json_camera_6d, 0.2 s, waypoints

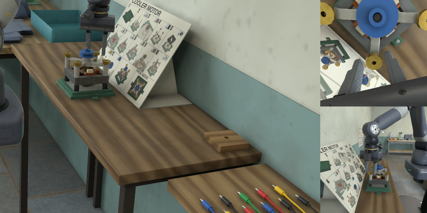R -212 -184 1761, -10 92 37, -99 -8 -7, 38. Camera 1442, 10 -92 -37
{"arm": {"position": [-0.212, -0.184, 1.761], "rotation": [0.034, 0.378, -0.925, -0.994, -0.080, -0.069], "gripper": 0.038}}

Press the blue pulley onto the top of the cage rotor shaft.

{"arm": {"position": [-0.211, -0.196, 1.756], "rotation": [0.034, 0.378, -0.925, -0.994, -0.080, -0.070], "gripper": 0.038}}
